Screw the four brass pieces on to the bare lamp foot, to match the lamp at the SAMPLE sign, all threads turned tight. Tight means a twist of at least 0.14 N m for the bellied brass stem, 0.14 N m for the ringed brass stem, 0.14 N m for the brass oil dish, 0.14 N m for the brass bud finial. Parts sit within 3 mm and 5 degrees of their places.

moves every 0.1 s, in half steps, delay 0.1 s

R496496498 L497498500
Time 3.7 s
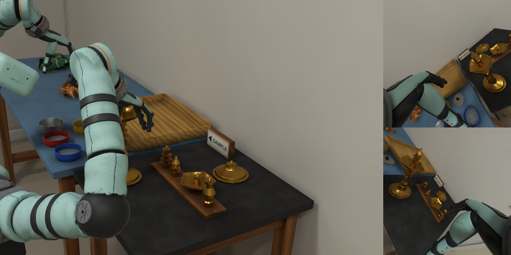C524 R470608483500600500570500571081t513490603i518589604m503590605e466616415 L414593556500600500430500429080t513510603i518411604m503410605e346581585

R496492498 L496492498
R494482497501500499500e495484494 L493482496e483476491
R492470494e489470488 L492470494501500499500e471456483
R489458491e485454484 L489458494e472446482
R492452494e482446481 L492452497501500499500e476446484
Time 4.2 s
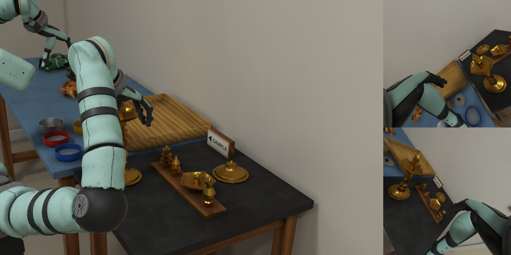C524 R469602482500600501570499571081t513490603i518589604m503590605e463609413 L412587555500600501430501429080t513510603i518411604m503410605e341572580

R496446498501500499500e478436482 L497446500e479442481
R497448500e478436482 L499448501e484444482
R497452500e478438482 L497452500e485448487
R497454500e479440481 L497456500e488452490
R496456498e479440481 L497458500e489452491
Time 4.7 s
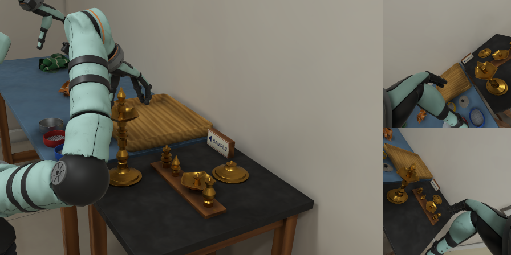C524 R469588482501600501570499571081t513490603i518589604m503590605e457591408 L412573555500600501430501429080t513510603i518411604m503410605e335555575

R496456498e479438481 L497458500e489452491
R497456500e478436482 L497456500e490452490
R497456500e478436485 L497456503e490454490
R497456500e478436485 L497456503e490456490
R496460501e479438487 L499460501e493458493
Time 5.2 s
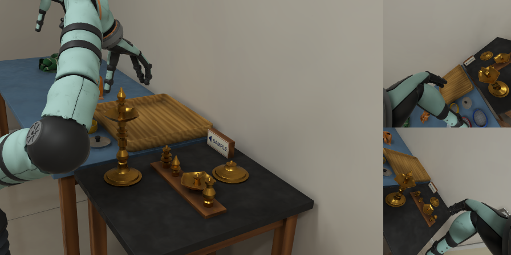C524 R469576482501600501570499571081t513490603i518589604m503590605e451574403 L412561555500600501430501429080t513510603i518411604m503410605e332541571

R497456500e478434488 L499458501e493456490
R499456501e475432488 L499456501e493456490
R499458501e476434489 L496460501e495458491
R497458500500500500500e475434491 L497460503e495458491
R497460500e473432492 L500460503e496460490
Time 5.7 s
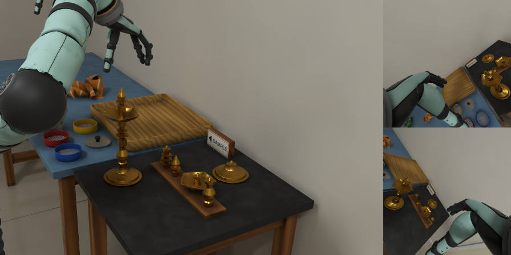C524 R469565482500600501570499571081t513490603i518589604m503590605e444555400 L412550555500600501430501429080t513510603i518411604m503410605e330528568

R499462501e475434494 L499462501e497462491
R499462501e476436495 L499464501e497462494
R499462501500500500500e475432496 L500464503499500499500e497462494
R499468501e475434496 L497470503e497462494
R499478501e479444498 L497478503499500501500e499470496
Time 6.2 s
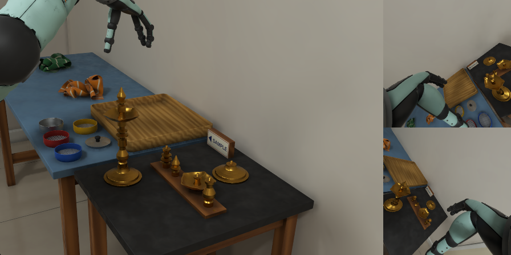C524 R470555483500600500570500571081t513490603i518589604m503590605e437537398 L413541556500600500430500429080t513510603i518411604m503410605e329517566

R499486501500500500500e484464501 L500488503e501484499
R499494501e491484503
L499498501
hold
hold
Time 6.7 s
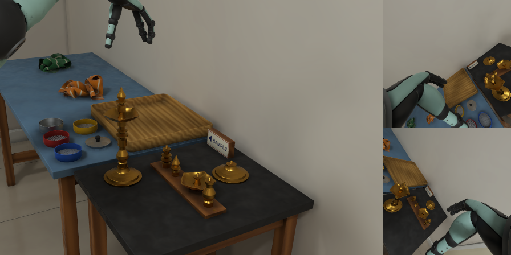C524 R470555483500600500570500571081t513490603i518589604m503590605e435532398 L414541556499600500430500429080t513510603i518411604m503410605e329515565

hold
B502500498
B507498489
B514496476
B522494464
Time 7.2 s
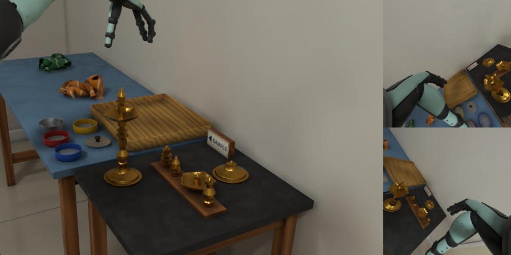C524 R472554479500600500573500569081t513490603i518589604m503590605e435532396 L418540555500600500427500432080t513510603i518411604m503410605e336515567

B530492453
B536490443
B541488435
B544486430
B545486427
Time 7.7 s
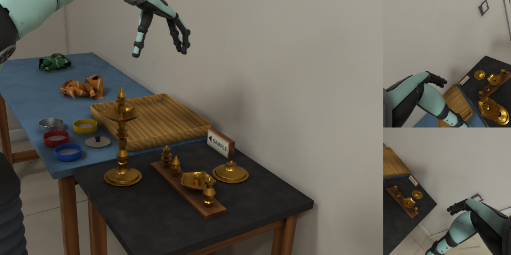C524 R492555459500600500586500550081t513490603i518589604m503590605e436532385 L456541544500600500414500450080t513510603i518411604m503410605e377515574

B546486427
B545486429
R496496498 B542487433
B537489440
B532491448
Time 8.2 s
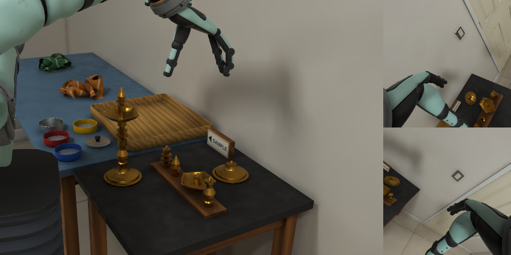C524 R507555428500600500597500526081t513490603i518589604m503590605e433533372 L495541520499600500403499474080t513510603i518411604m503410605e425515570

B526493459
B518495471
B510497484
hold
hold
